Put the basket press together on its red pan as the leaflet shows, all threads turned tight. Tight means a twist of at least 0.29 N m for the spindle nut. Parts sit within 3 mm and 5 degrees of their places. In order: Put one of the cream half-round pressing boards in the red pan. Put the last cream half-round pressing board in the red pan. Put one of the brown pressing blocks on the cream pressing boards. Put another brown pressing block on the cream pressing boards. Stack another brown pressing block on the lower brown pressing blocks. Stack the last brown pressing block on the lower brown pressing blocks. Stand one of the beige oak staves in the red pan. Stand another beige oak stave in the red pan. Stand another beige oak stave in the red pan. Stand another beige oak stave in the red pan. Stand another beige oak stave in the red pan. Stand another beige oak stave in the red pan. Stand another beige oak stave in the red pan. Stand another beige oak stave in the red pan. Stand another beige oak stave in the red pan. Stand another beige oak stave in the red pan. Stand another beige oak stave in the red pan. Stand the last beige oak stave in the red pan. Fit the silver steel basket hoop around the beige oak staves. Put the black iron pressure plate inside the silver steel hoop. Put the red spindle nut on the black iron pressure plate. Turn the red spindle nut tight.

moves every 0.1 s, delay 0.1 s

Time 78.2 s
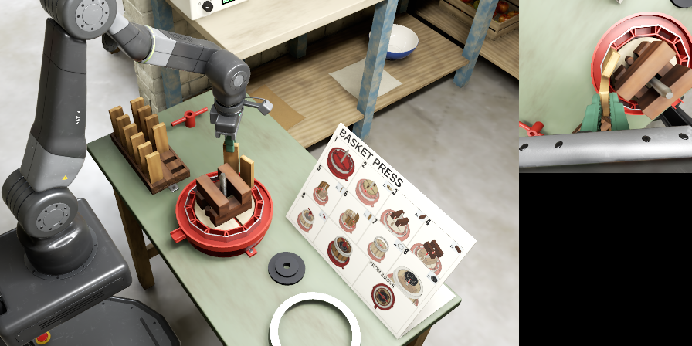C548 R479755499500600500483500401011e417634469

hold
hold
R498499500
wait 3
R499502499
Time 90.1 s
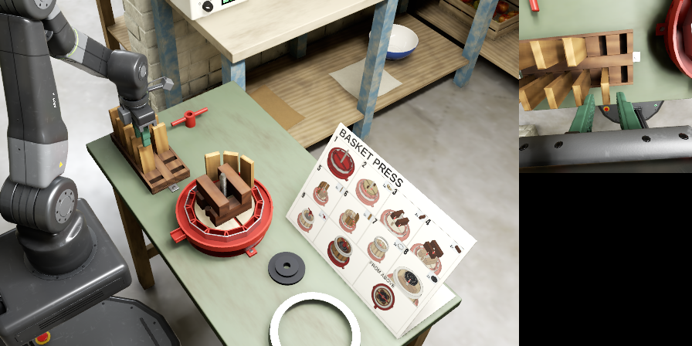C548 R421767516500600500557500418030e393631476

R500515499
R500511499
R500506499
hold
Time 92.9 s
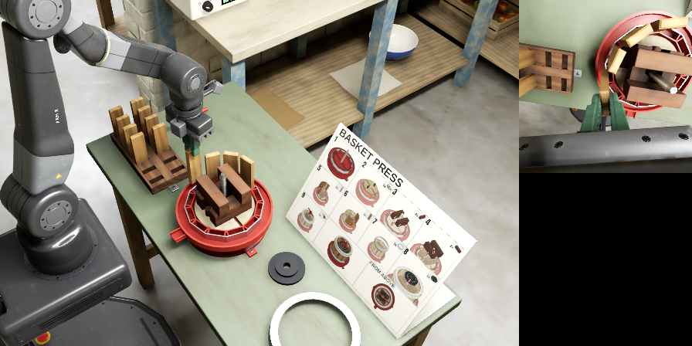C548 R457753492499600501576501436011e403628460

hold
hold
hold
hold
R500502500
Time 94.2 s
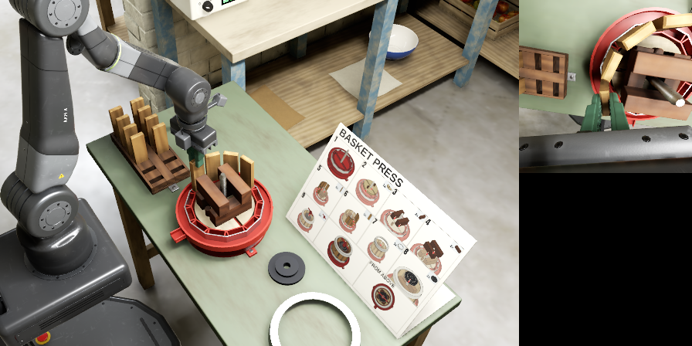C548 R457762492500600500576500435011e408630465

R500505499500500500511
hold
R499500500
hold
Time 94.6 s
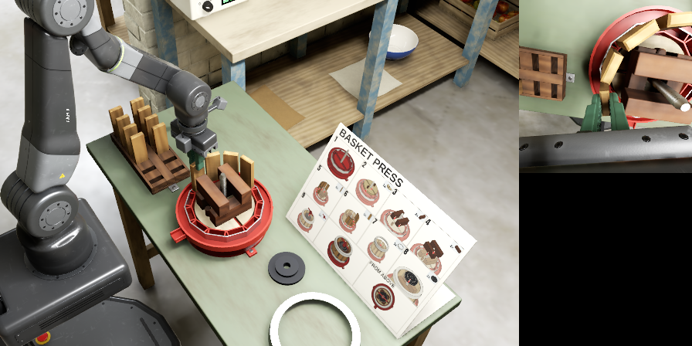C548 R457763492500600500576500435022e409630466

hold
hold
hold
R500491500
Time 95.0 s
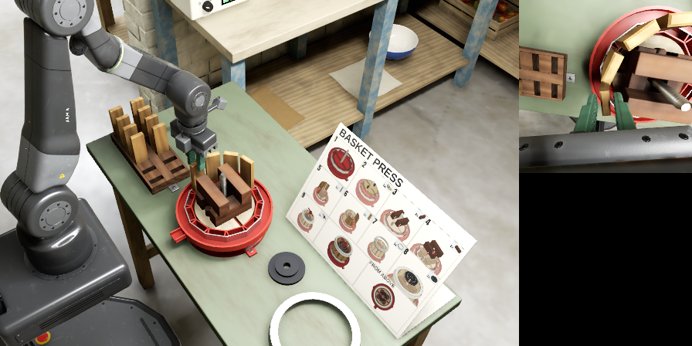C548 R457763492500600500576500435022e409630466

R499481501500500500508
R495471505
R490466512500502500500
R481474526500505500500
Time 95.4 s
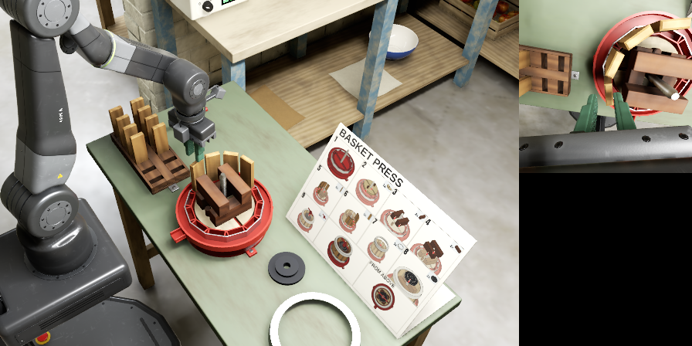C548 R456752495500600500576500435030e401627459

R472488540500507500500
R468503546499508500500
R468514546500508500500
R469520545501508501500
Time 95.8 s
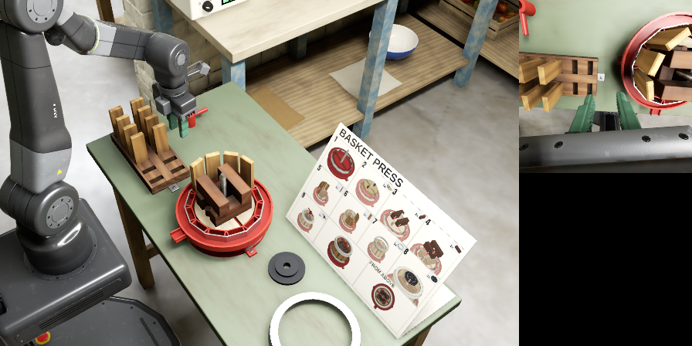C548 R443751513501600499568499426030e397628466

R470522544501508501500
R472522540500507500500
R476521534500506500500
R483518524501504500500
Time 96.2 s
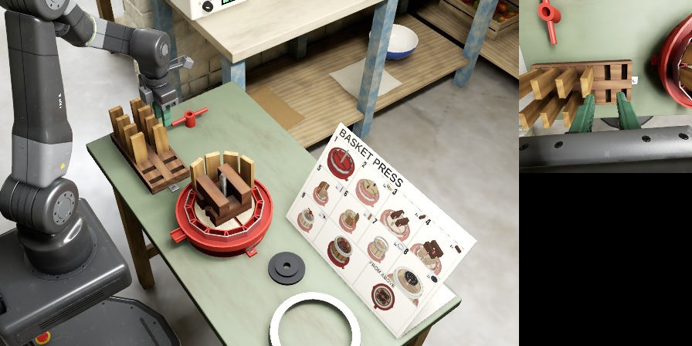C548 R431761531501600499559499420030e396633480

R490514514501503501500
R495507506
hold
hold
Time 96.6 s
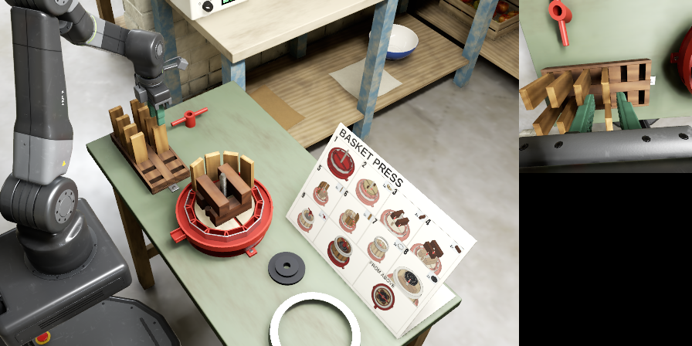C548 R428764535500600499557500418030e396635485

hold
hold
R500504498
R500509498
R500514498500500499500
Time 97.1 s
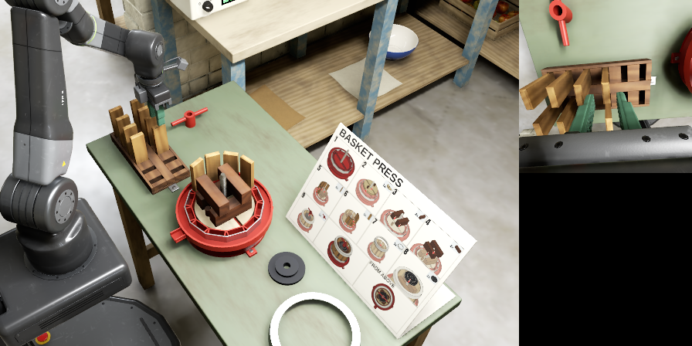C548 R428766535500600500557500418030e396636486

R500516499
R499515499
R500511498
R500505498
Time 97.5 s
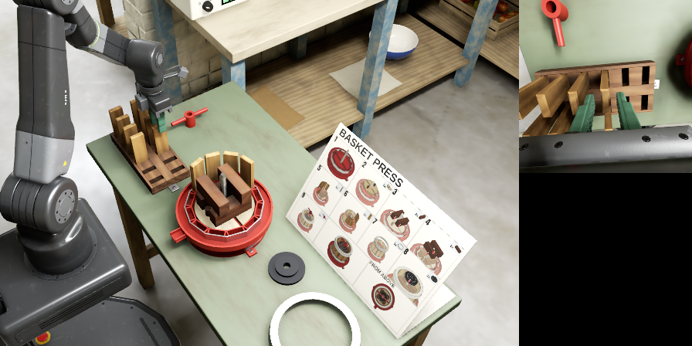C548 R428772535501600499557499418030e398638491

R500501499
hold
R500499499501500500470
hold
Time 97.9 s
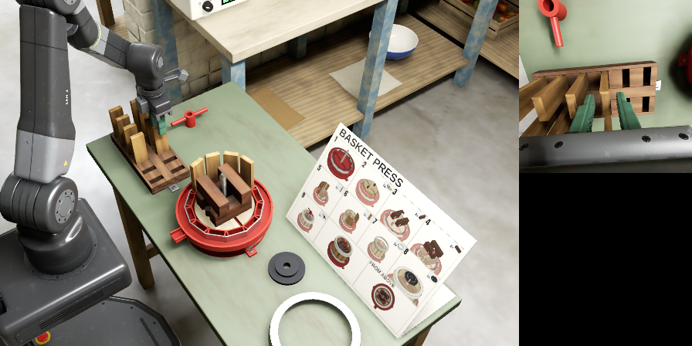C548 R428773535501600500557500418030e398638491

hold
hold
hold
hold
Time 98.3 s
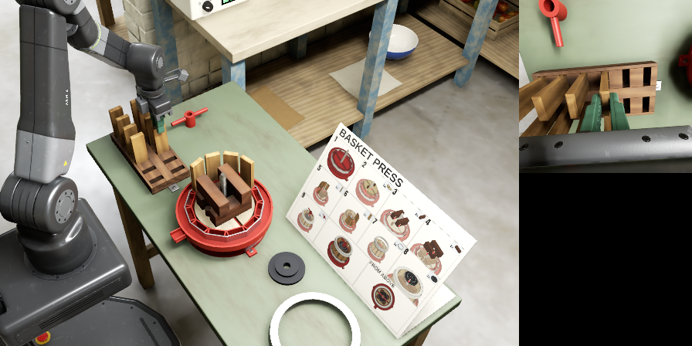C548 R428773534501600500557500418011e398638491

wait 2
R500492499
R500483499
R500473499
R500467495500498500500
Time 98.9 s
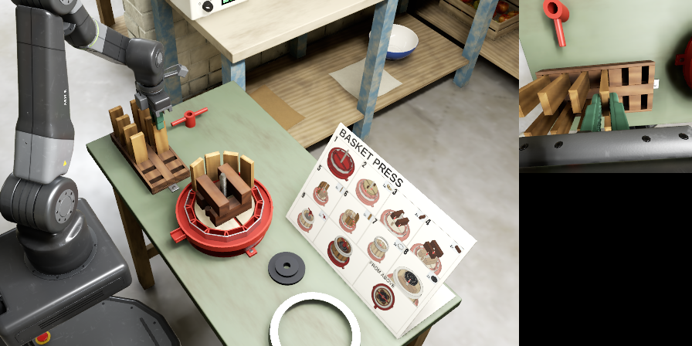C548 R428767535501600500557500418011e396635486

R503469476500490500500
R506476455500481500500
R508483442499475501500
R509488439499473500500
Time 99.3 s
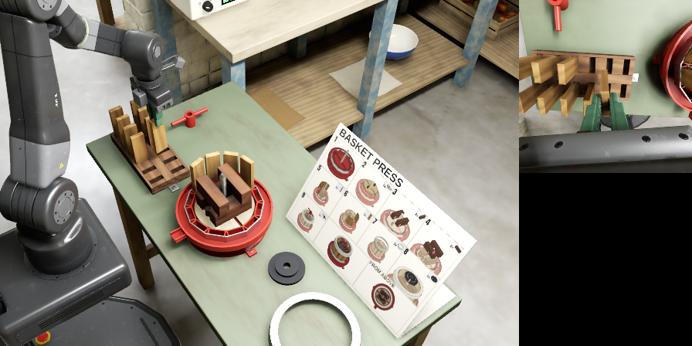C548 R430756518500600501576500435011e394628469

R511490438499473500500
R513491438499473500500
R519493441499475500500
R527496448500478499500
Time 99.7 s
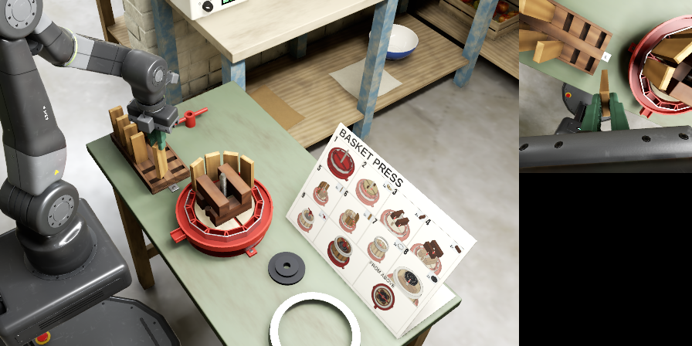C548 R436752492499600500595501469011e390624452

R534499464499486499500
R537502480499494500500
R531506492499498500500
R520509497
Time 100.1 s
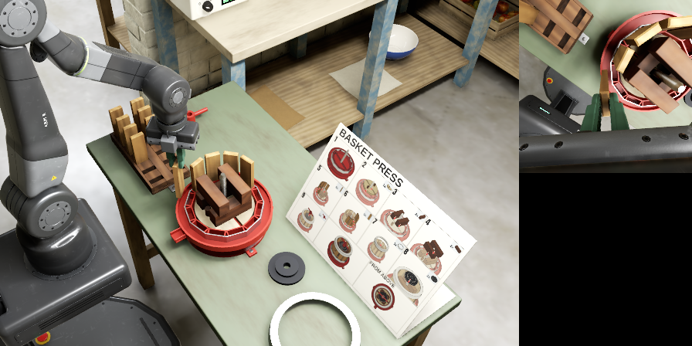C548 R450753481499600500598501482011e396625452

R509506499
hold
hold
hold
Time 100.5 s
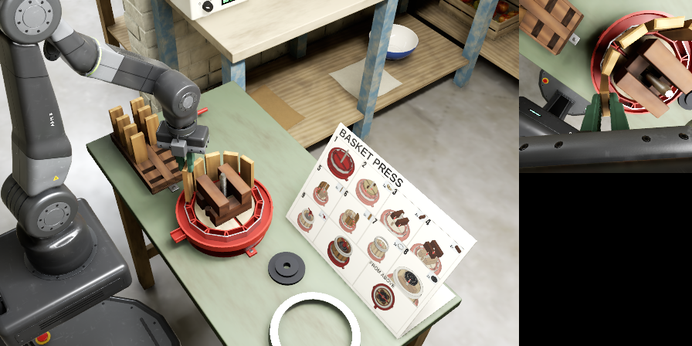C548 R453754481500600500598500482011e399626454

hold
R499502500
R499505500
R500507500501500499500
R500508500
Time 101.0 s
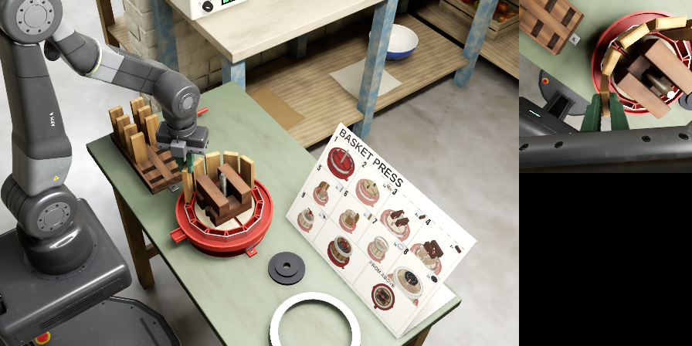C548 R453756481500600500598500482011e400626455

R499509500
R500509500
R500509500
R500509500
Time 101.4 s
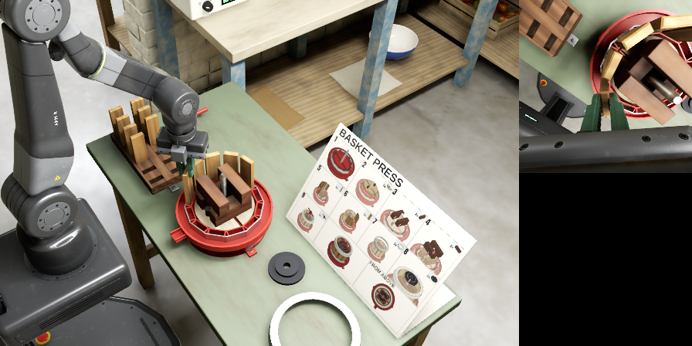C548 R453760481501600500598500482011e403627458

R499508500
R500506499500500500511
hold
hold
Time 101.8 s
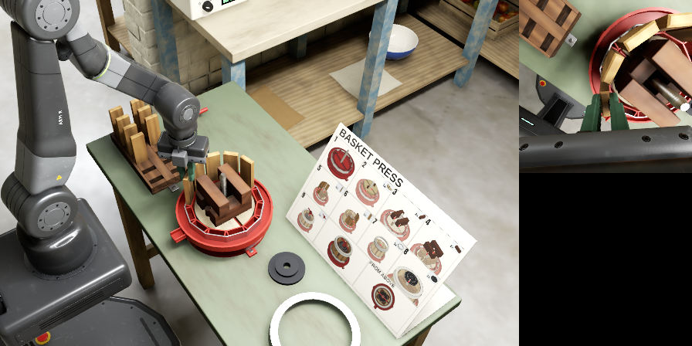C548 R453763481500600500598500482011e405628460

R499500500
hold
hold
hold
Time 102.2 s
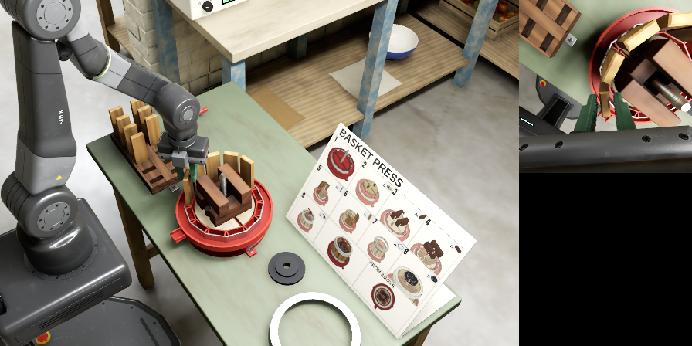C548 R453763481500600500598500482022e405628460

hold
hold
hold
hold
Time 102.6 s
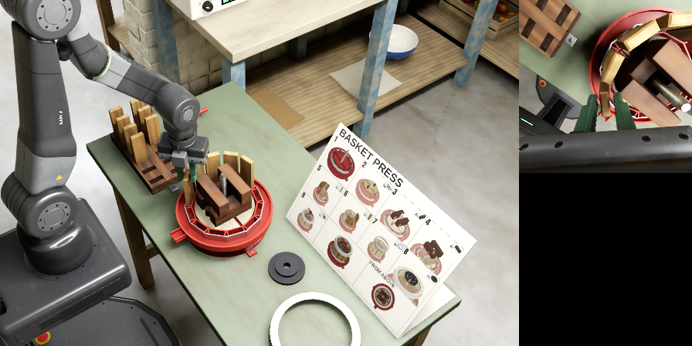C548 R453763481500600500598500482022e405628460

hold
hold
hold
hold
